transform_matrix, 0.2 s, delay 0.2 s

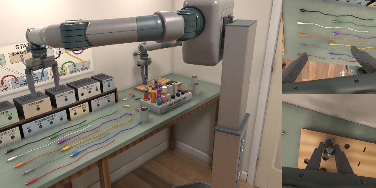R 691 -491 896, 0 0 -100, -15 -99 0, 32. L 653 501 1143, 0 0 -100, 0 -100 0, 128. Base. Camera -340 1255 1577, 49 -79 -37, -86 -51 -3
right matrix: 0.988 -0.152 -0.001 0.691 -0.152 -0.988 -0.004 -0.491 -0.001 0.004 -1.000 0.896; gripper: 0.032
left matrix: 1.000 0.001 -0.002 0.653 0.001 -1.000 0.000 0.501 -0.002 0.000 -1.000 1.143; gripper: 0.128
base: 0.000 0.000 0.000

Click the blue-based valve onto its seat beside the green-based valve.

right matrix: 0.998 0.069 0.001 0.676 0.069 -0.998 0.002 -0.482 0.002 -0.002 -1.000 0.972; gripper: 0.022
